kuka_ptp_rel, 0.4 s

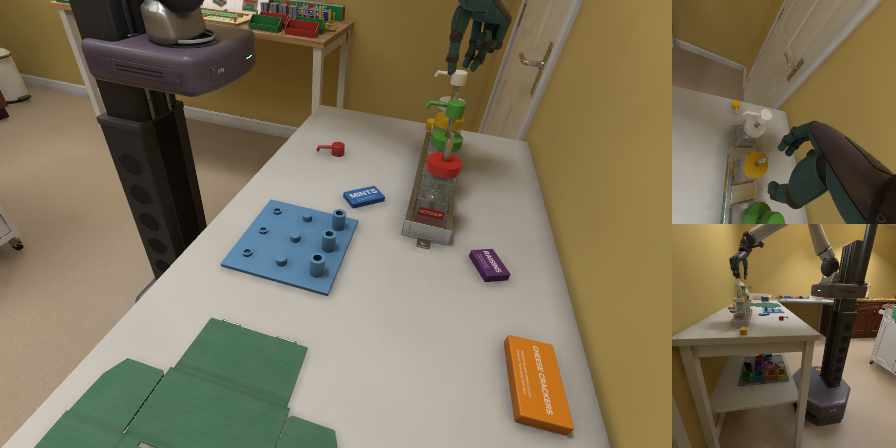R joints -6 37 -18 82 -126 -59 86, 619 49 1110, -1 0 -100, 53 85 0, 46, tips 15 16 124, 24 77 125, 7 78 126, -10 40 66, -21 39 60. Torso joints 781. Base. Camera 586 -705 1289, -18 76 -63, 96 29 7

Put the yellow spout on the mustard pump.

PTP_REL {A1 -14.81, A2 -2.29, A3 -2.22, A4 5.44, A5 0.00, A6 15.36, A7 17.34}
GRIP(45.7)
